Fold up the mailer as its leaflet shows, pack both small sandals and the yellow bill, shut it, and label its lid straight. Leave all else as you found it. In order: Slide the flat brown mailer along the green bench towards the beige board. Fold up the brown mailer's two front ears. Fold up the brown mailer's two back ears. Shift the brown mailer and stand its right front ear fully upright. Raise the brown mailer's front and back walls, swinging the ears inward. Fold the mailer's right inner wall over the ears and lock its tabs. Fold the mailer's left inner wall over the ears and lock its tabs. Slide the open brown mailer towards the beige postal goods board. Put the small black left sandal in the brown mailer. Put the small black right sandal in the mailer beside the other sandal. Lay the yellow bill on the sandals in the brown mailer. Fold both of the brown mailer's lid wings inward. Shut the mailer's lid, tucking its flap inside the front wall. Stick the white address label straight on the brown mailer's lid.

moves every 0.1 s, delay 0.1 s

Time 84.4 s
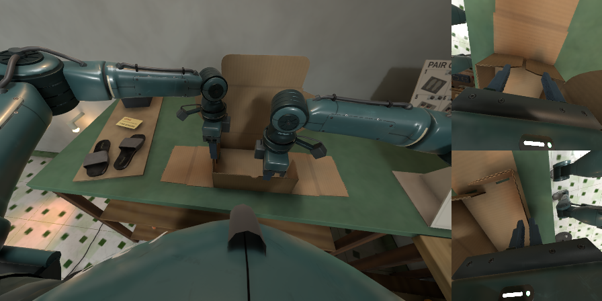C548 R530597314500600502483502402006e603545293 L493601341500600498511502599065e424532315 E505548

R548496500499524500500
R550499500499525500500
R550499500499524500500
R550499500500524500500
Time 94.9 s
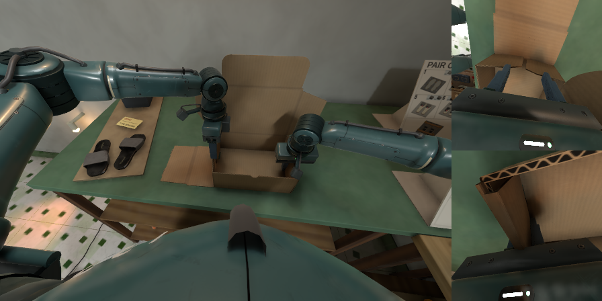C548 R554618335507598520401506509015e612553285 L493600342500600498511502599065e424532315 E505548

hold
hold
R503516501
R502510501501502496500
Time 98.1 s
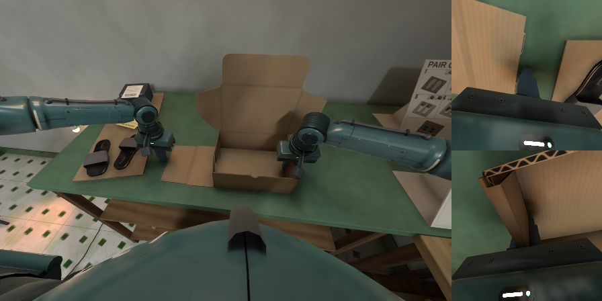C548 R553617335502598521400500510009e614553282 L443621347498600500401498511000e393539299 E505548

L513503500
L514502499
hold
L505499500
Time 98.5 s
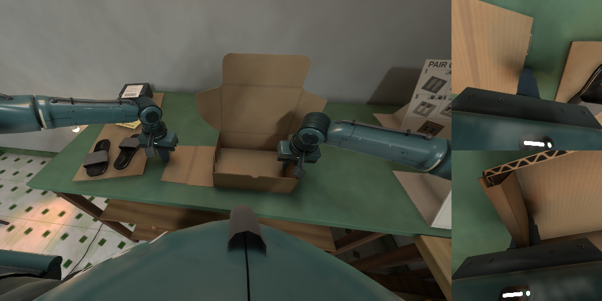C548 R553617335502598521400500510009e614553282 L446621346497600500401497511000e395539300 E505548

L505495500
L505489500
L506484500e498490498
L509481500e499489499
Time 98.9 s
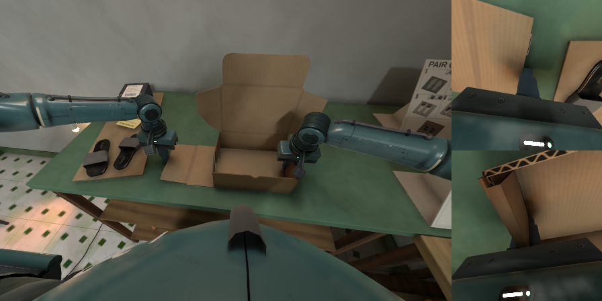C548 R553617335502598521400500510009e614553282 L446618346497600500401497511000e394538299 E505548

L511480499e502490501
Re499502501 L513480499
L514481499
L517482499
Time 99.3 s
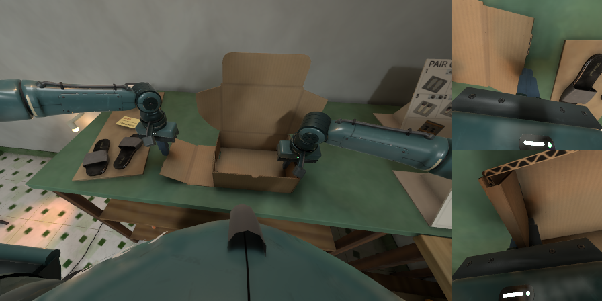C548 R553616335502598521400500510009e614553282 L448611346497600500401497510000e395533300 E505548

L518484499
L513490499
hold
hold
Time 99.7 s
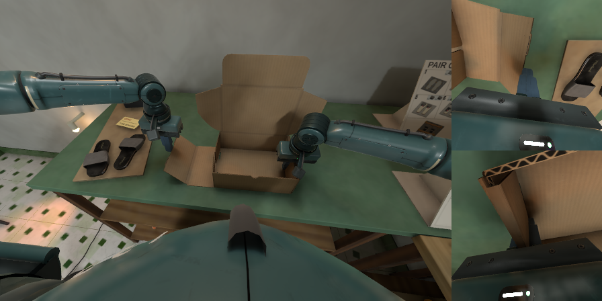C548 R553617335502598521400500510009e614553282 L453605345497600500401497511000e397531301 E505548

hold
L489509502
L477519503
L478533503
L487541502
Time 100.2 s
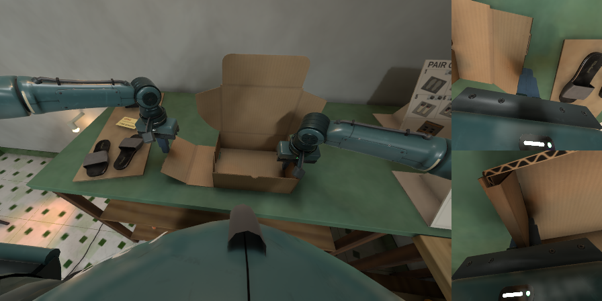C548 R553617335502598521400500510009e614553282 L449607346498600500401498511000e394533299 E505548

L498531500
L506511500
L509492500
L508482500
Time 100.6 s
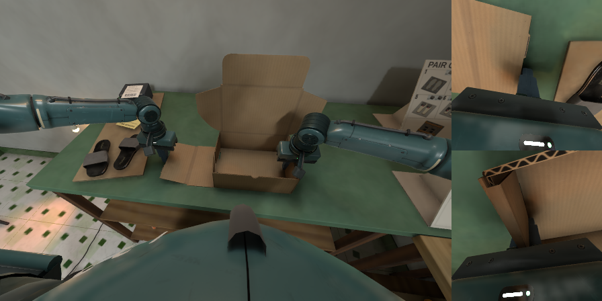C548 R553617335502598521400500510009e614553282 L446620346498600500401498511000e394538299 E505548

L511477500
L514475499
L519476499e507488505
L521479499500500499512e510488507
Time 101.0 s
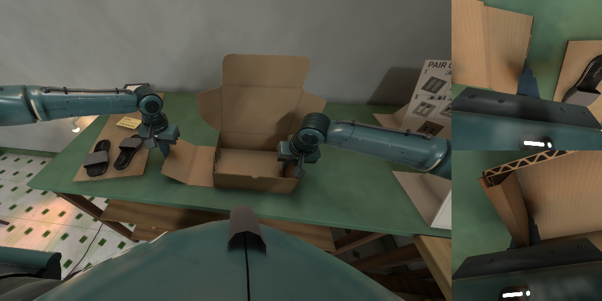C548 R553617335502598521400500510009e614553282 L450611346498600500401498511000e395535300 E505548

L519485499
L517489499500500500523
L515490499
L515486499500500500520
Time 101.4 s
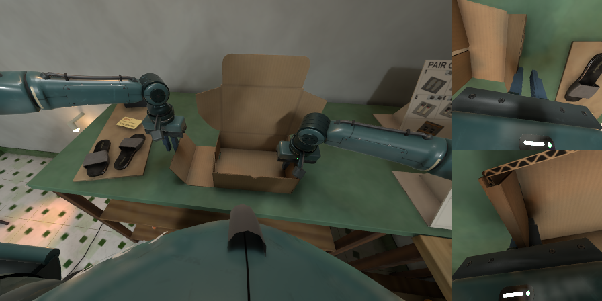C548 R553617335502598521400500510009e614553282 L457604345498600501401498511020e398531302 E505548

L518480499
L524476498500500500520
L530475498502500499500
L537476497505499497519e518485508
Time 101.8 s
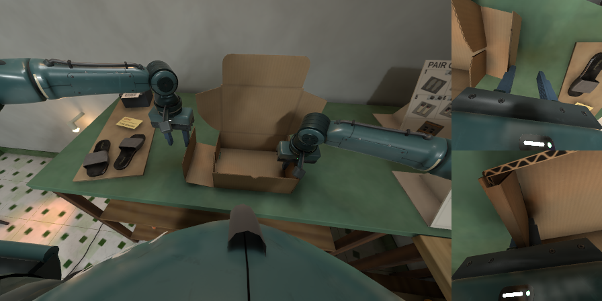C548 R553617335502598521400500510009e614553282 L465596344498600501401498511049e403528305 E505548

L542482496507499497500
L545490496507500499519
L547500496506501499500
L546509497507500499518
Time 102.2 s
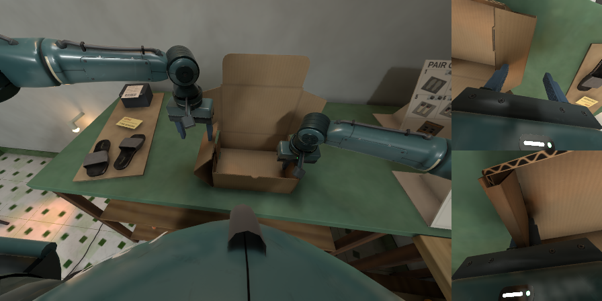C548 R553617335502598521400500510009e614553282 L482588342501600510400500510077e412523309 E505548

L540520497507500499500e533505512
L532527497506500499500e527507509
L519528498
L509525500501501500492
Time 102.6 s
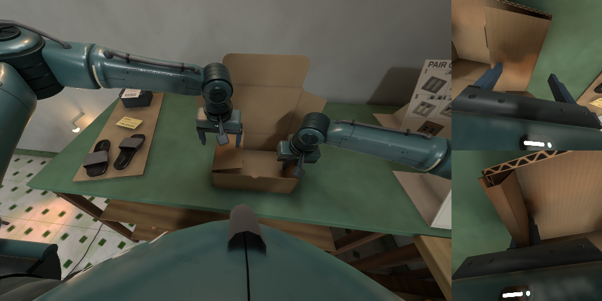C548 R553617335502598521400500510009e614553282 L499595340502598520400500509094e426524314 E505548

L503523501
L500522501500500500478
L498521501
L496520501500500500479
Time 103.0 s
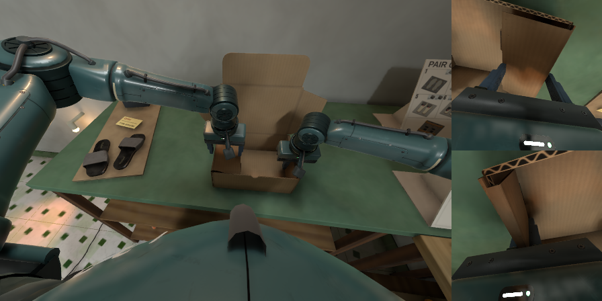C548 R553617335502598521400500510009e614553282 L501604340502598521400500510078e429529316 E505548

L495519502
L494517502499500500479
L494515501e498505500
L494513501500501500477e496502499
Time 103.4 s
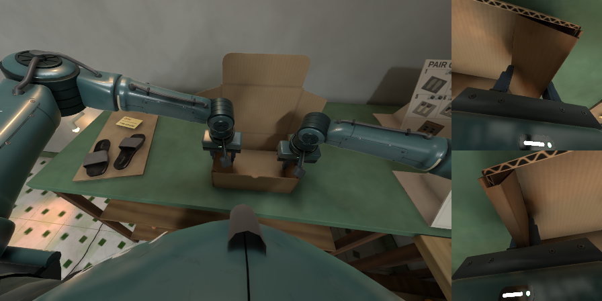C548 R553617335502598521400500510009e614553282 L499611340502598521400500510053e428533316 E505548

L494511501
L494509500499500500466
L494505500
L495504500
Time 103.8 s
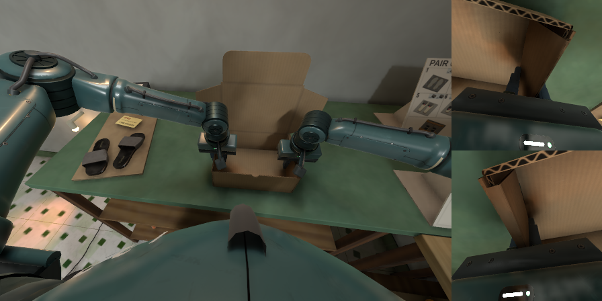C548 R553616335502598521400500510009e614552282 L495614341502598522400500509021e426533315 E505548

L498502500
L499501500
hold
hold
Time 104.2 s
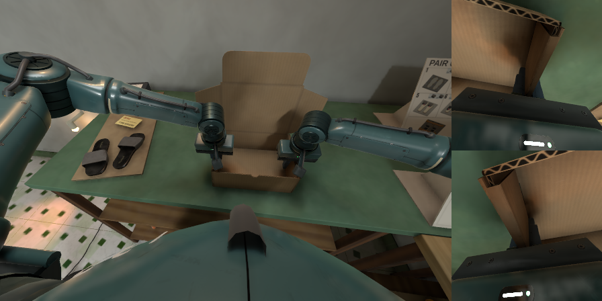C548 R553616335502598521400500510009e614552282 L494614341502598521400500509009e424533315 E505548

hold
L499508500499501500508
L498515500
L497522500
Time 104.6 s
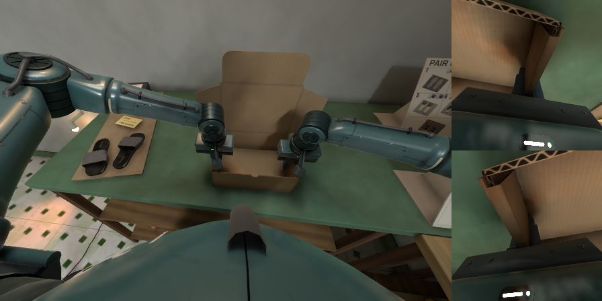C548 R553616335502598521400500510009e614552282 L494614341502598521400500509009e424533315 E505548

L496526500499501501508
L496523500
L496522500
hold
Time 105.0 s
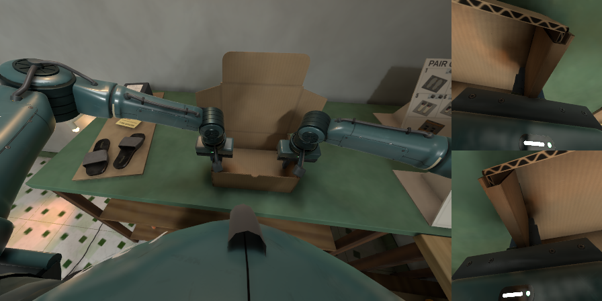C548 R553616336502598521400500510009e614553283 L494618341502598521400501509010e424536315 E505548

hold
hold
L495520501501501502510
L494520502501501505504
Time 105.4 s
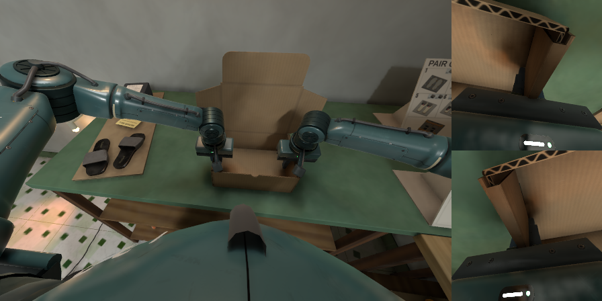C548 R553616336502598521400500510009e614553283 L494618341502598520400501509010e424536316 E505548

L494520502501501507500
L494519503503501508503
L495519503503500508500
L496519502503500509503
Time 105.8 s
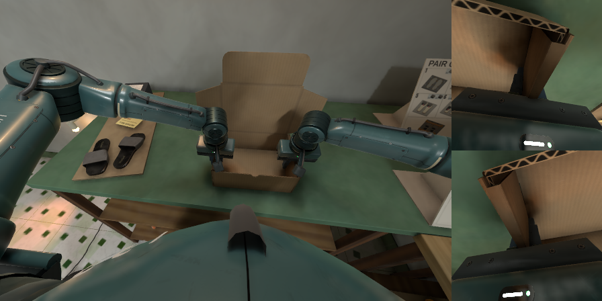C548 R553616336502598521400500510009e614553283 L493618341496598519401494510017e427536316 E505548

hold
L498518502
L499511502
L500504502502498502500e506497501
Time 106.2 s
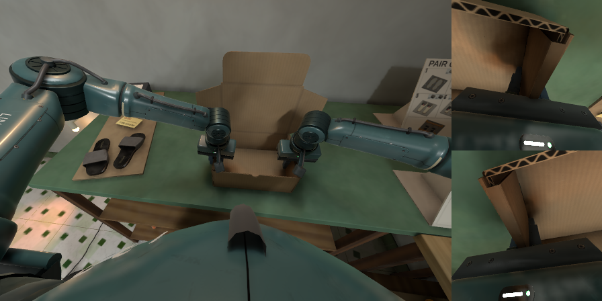C548 R553616336502598521400500510009e614553283 L493618341493598520401490512021e429535317 E505548

L503499502502498496500
L504495502502498491500
L503496501501499493500
L502498501
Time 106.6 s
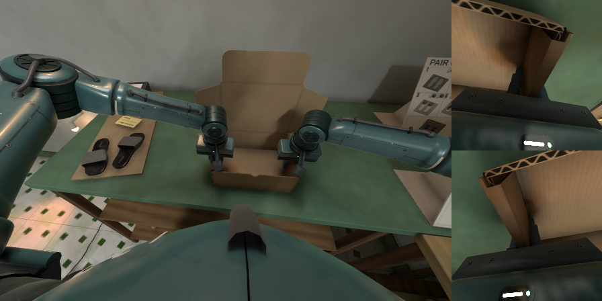C548 R553615335502598521400500510009e614552282 L493616341500598520401498510020e425534315 E505548

L501500501501500500500
hold
hold
R501502500500500499507 L500499501500500500497
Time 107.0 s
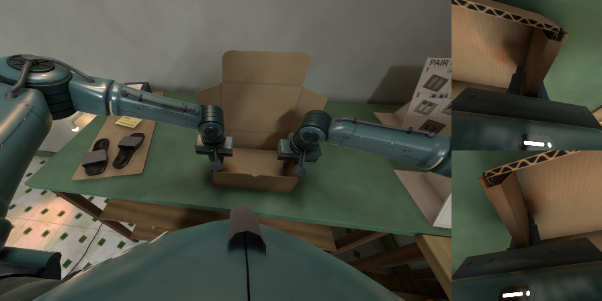C548 R553615335502598521400500510009e614552282 L494616341502598521400500510020e424534315 E505548

R500496500500500499497 L500497501
R500494500500500499497 L500497500499500500497
R499496500500500500497
R500500500500500500497 L500500501500500500497
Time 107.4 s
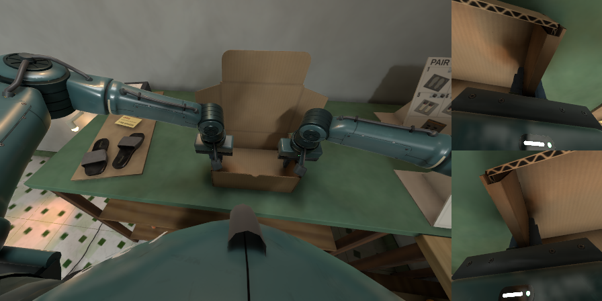C548 R553614335503598521400501510009e614552282 L494614340502598521400500510014e423533314 E505548

R500501500500500500497
L500501500500500500497
hold
hold
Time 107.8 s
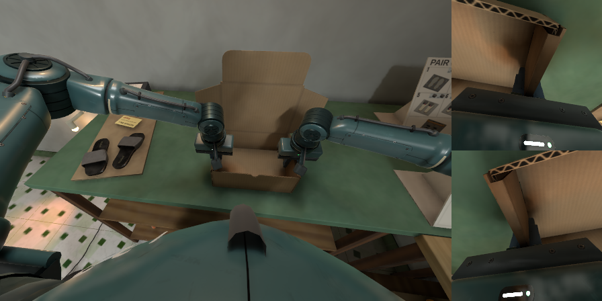C548 R553614335502598521400500510009e614552282 L494614341502598521400500510010e423533314 E505548

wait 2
R501500500 L500500500
R501496500 L500496500
R500492500 L500492500
R500493500 L499493500
hold
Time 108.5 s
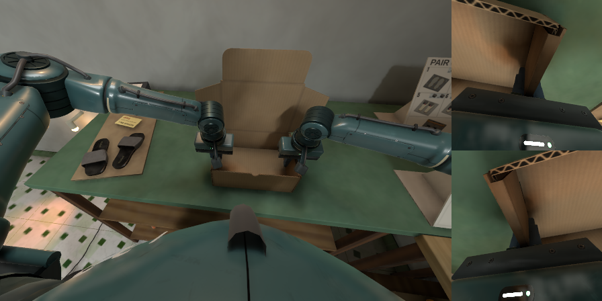C548 R553612335502598521400500510009e614551282 L494613340502598520400500510009e423533314 E505548

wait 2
L500500500
hold
B500503500
B500508500
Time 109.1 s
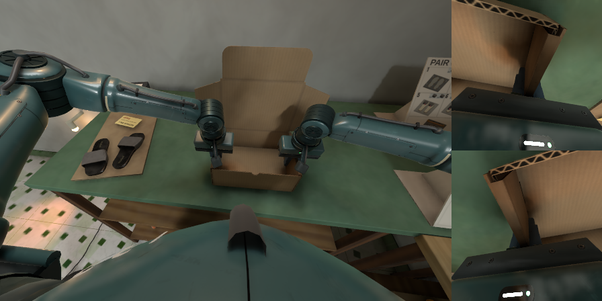C548 R553611335502598521400500510009e614551282 L494612340502598520400500510009e423532314 E505548

B500514500
B501519500
B502523500
B502527500
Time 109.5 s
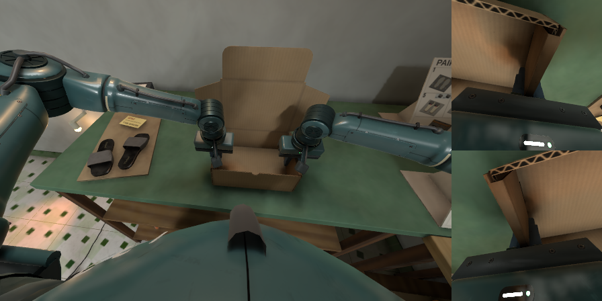C548 R553611335502598521400500510009e615551281 L494612341502598520400500510009e424532314 E505548

B501531500
B501534500
B502536500
R500500500500500499500 B502537500
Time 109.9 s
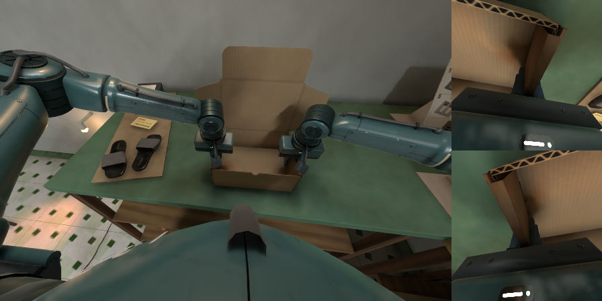C548 R553611335502598521400500510009e616551281 L494612341502598520400500510009e425532314 E505548

B502537500
B502536500
B502534500
B502531500
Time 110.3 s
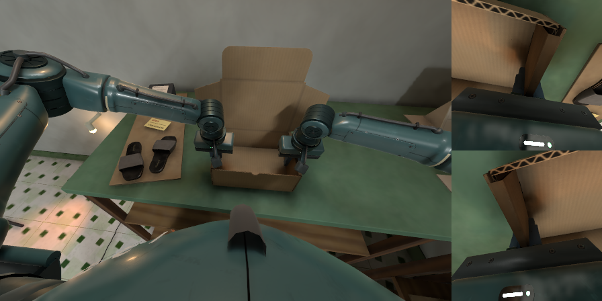C548 R553611335502598521400500510009e616551281 L494612341503598520400501510009e425532314 E505548

B502528500
R501500500 B501525500
B501521500
B501516500
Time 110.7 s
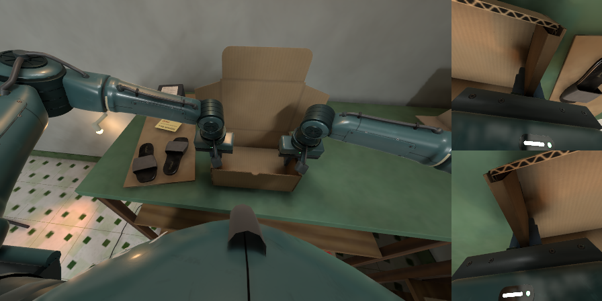C548 R553611335502598521400500510009e615551281 L494612340503598520400501510009e424532314 E505548

B501510500
hold
hold
hold
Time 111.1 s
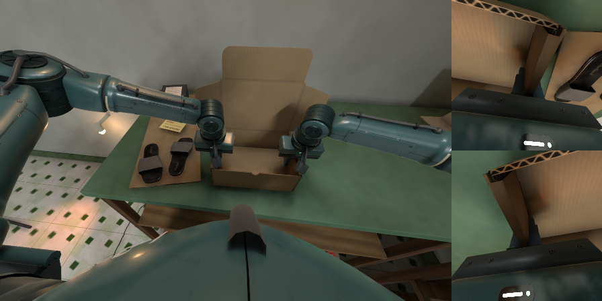C548 R553611335502598521400500510009e614551282 L494612340503598520400501510009e423532314 E505548

hold
hold
R498505502500500499495 L499504502500501501495
R497509503500500499495 L498508504500501501495
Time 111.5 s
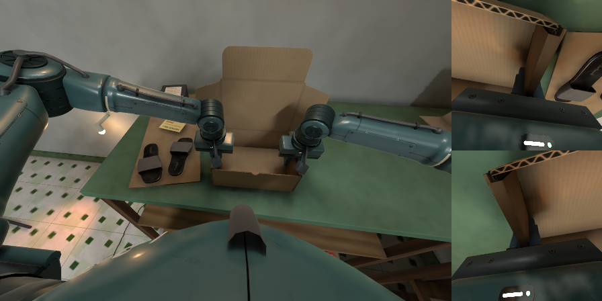C548 R553612335502598521400500510009e614551282 L494612341502598520400500510009e423532314 E505548

R498507502500500499495 L499507503500501500495
R499503501500500500521 L500502501500500500521
R500501500 L501501500500500500500
hold
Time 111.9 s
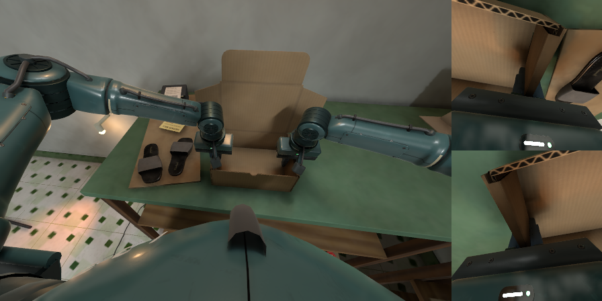C548 R552614336502598521401500510017e613552282 L493614342502598521401500510009e423534314 E505548

L500501500
hold
hold
hold
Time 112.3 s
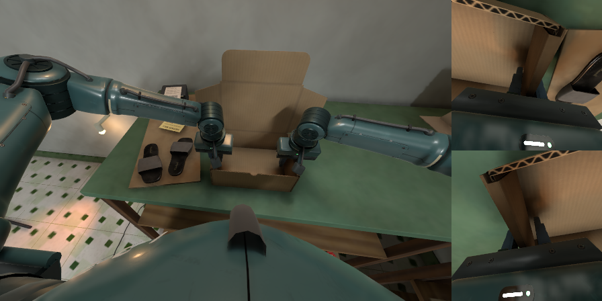C548 R552614336502598521401500510030e613552282 L493615342502598520401500510022e423534314 E505548

hold
R500496500 L500496500
R500478500 L500479500
R500459500 L500461500
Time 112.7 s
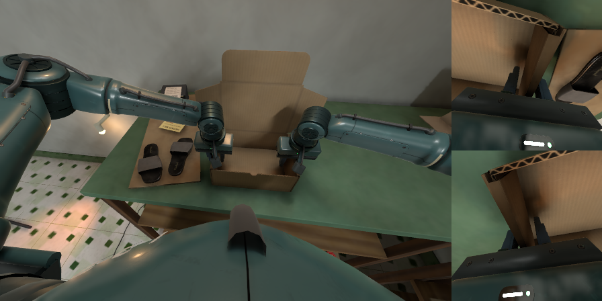C548 R552613335502598521401500510030e613552282 L493613342502598520401500510030e423534314 E505548

R501449500 L499452500e493474495
R506451499500500501510 L497453501500503500540e493475494
R521462496 L488466502500515500540e480483490
R537475492 L478481502500527500539
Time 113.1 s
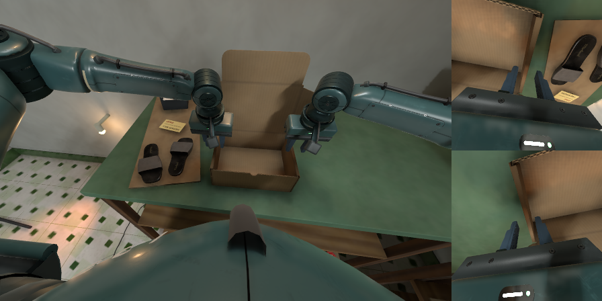C548 R554592335502598521400499510039e615544282 L492594342503598521401500515040e420524312 E505548

R546483490 L473491503500533500500
R548485489 L472495504500535500500
R548486489 L473500506499535501500
R545487489e517492467 L475502509500535501500
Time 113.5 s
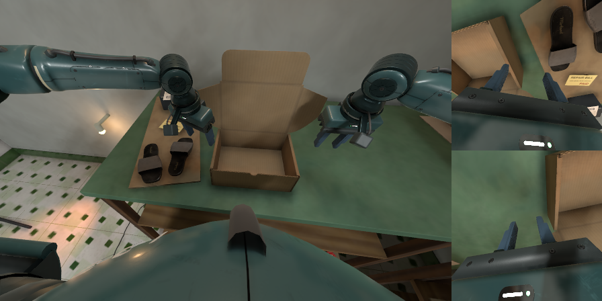C548 R571585331501598521400499510040e625540269 L482590343512598518416500554071e406524306 E505548

R528492493e511493478 L476503511500536500500
R510497498 L477503512500536500500
L477504513500535501500
L477504513500535501500
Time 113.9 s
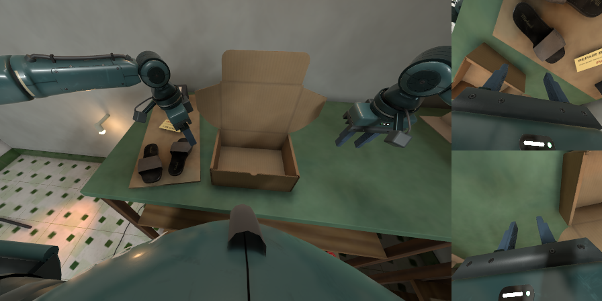C548 R584582329502598521400499510040e630538259 L471591348519598508460500592074e398528301 E505548

L477504512500536500500e497504498
L478503511500533500500
L486502508500521500500
L495501503
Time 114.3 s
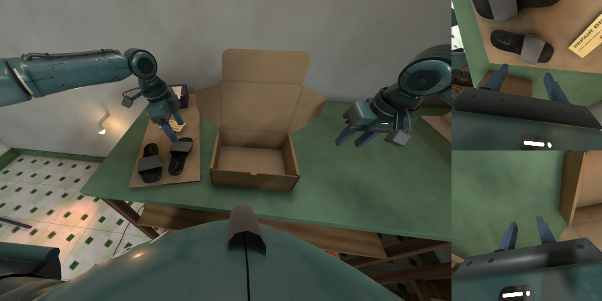C548 R583581329502598521400500510040e630538259 L461592353521598498507500600074e397530300 E505548

hold
hold
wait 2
L501499499
hold
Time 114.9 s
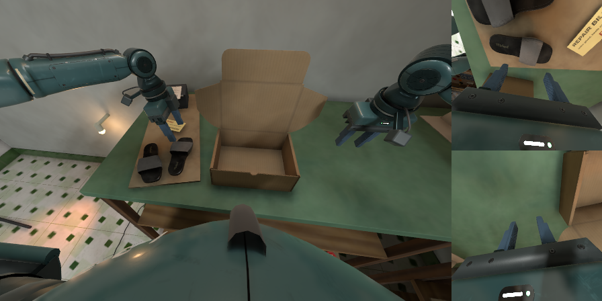C548 R583581329502598521400500510040e630538259 L461592354521598498510500600074e397531301 E505548

hold
hold
L498518500500499500500
L496537501500498500500
R500500500 L496546501500498500500
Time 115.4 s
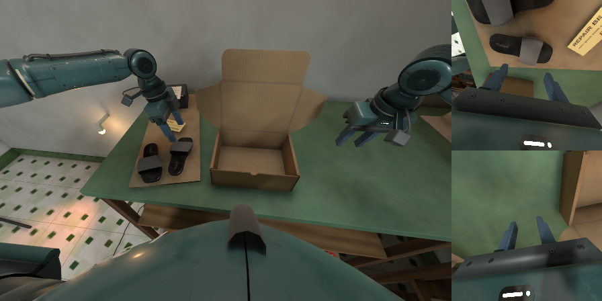C548 R583581329502598521400500510040e630538260 L461594353521598498509500600074e397532301 E505548

L498543501
L500530500e504511503
L500516500e503504502
hold
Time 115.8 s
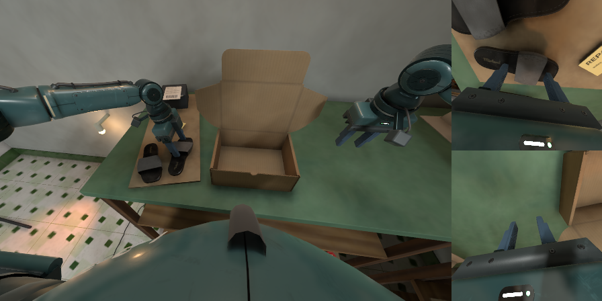C548 R583582329502598521400500510040e630538259 L460612354521598498507500600074e397540302 E505548

L500502500
hold
L500499500500500500467
hold
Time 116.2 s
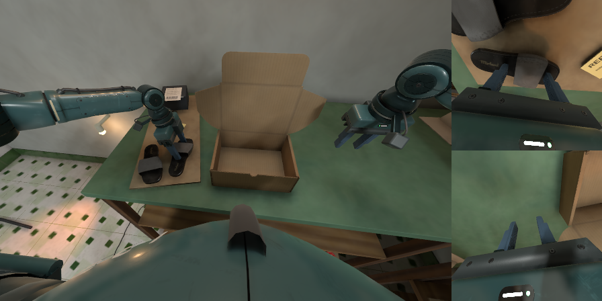C548 R583583329502598521400500510040e630538259 L460615354521598498507500600074e398541302 E505548

hold
hold
hold
hold
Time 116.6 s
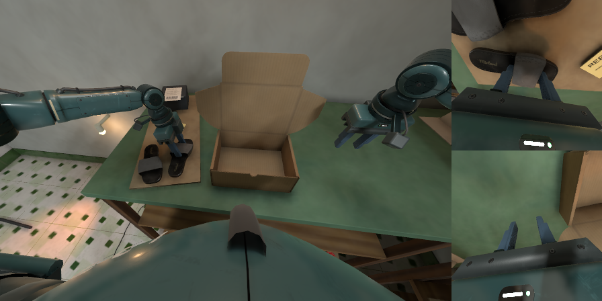C548 R583583329502598521400500510040e630538259 L460614354521598498507500600051e398541302 E505548

hold
hold
hold
L500500500500500500493
hold
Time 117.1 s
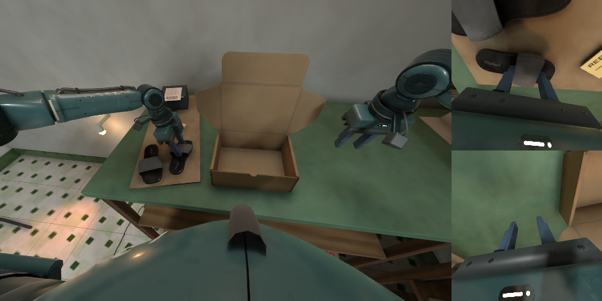C548 R583583329502598521400500510040e630538259 L460614354521598499507500600046e398541302 E505548

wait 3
L500478500
L500456500
L500445500
L502448498500497500500e497478497
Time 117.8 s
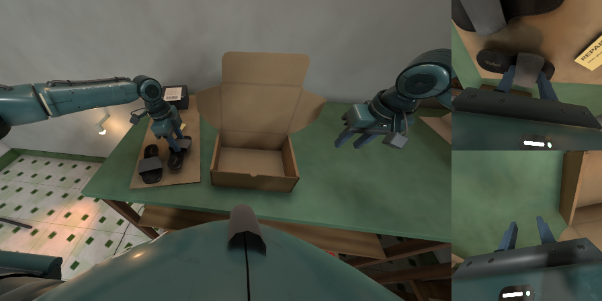C548 R583583329502598521400500510040e630538259 L460605354521598499507500600045e396538301 E505548

L507456489500486500500e495477494
L512467478500474500500
L514481471500467500500
L517490470500464500500
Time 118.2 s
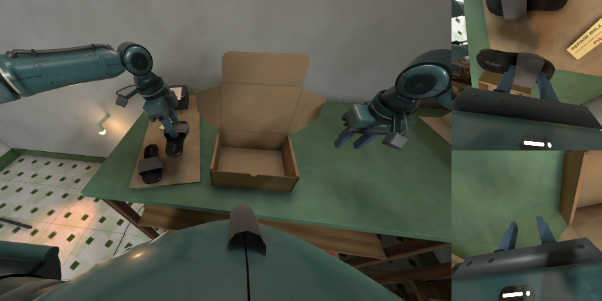C548 R583583329502598521400500510040e630539259 L462588350521598502493499600045e394529298 E505548

L520497472499462500500
L524498477499461499500e510487506
L530498485500461499500
L535498492500461499500
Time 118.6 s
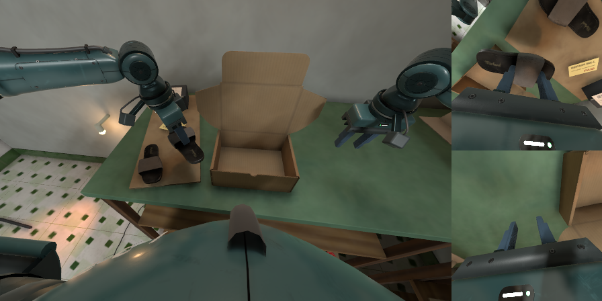C548 R583582329502598521400500510040e630538259 L471584337516598513437500578045e394524297 E505548

L539499497499462500500
L542500502500463499500
L545501508500468499500
L548502513500476499500e556495520
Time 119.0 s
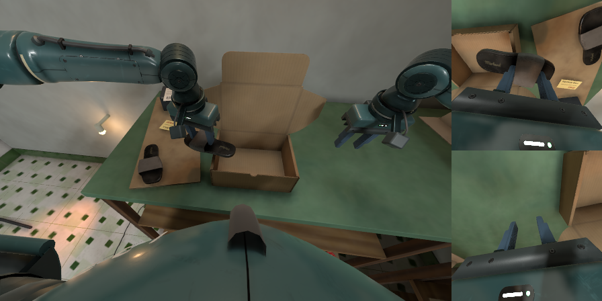C548 R583583329502598521400500510040e630538259 L487583335507598520406500533045e410520307 E505548

L548503520500487500500e556499516
L547504525e552505512
L546504527501499499500e549508508
L542504525501500499500
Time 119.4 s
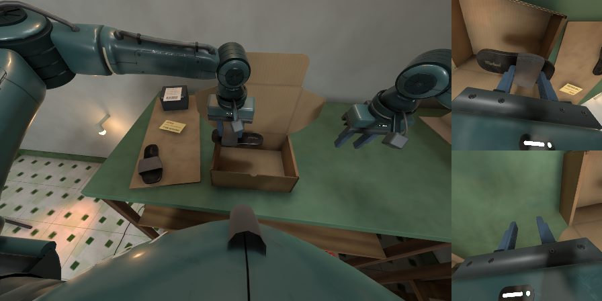C548 R583583329502598521400500510040e630538259 L505585342502598520401499511045e434520314 E505548

L526502516
L509501506
hold
hold
